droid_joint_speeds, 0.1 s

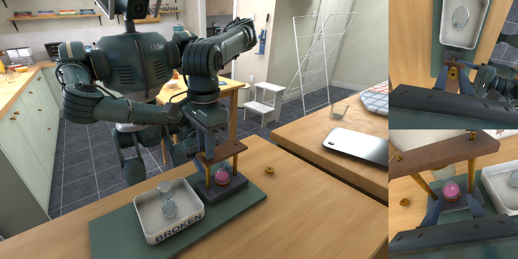R joints 84 -2 -114 95 -156 82 112, 501 90 47, 84 7 -54, 8 -100 0, 61. L joints 104 13 -103 70 -74 86 146, 536 45 165, 0 0 -100, -100 -3 0, 26. Torso joints 425. Base. Camera 875 -125 437, -80 34 -49, 42 90 -7

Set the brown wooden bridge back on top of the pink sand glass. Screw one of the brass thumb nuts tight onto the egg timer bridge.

[0.00, 0.00, 0.00, 0.00, 0.00, 0.00, 0.00, 0.45, -0.02, 0.01, -0.01, 0.02, -0.01, -0.02, 0.01, 0.80, 0.000, 0.000, 0.000, 0.00]
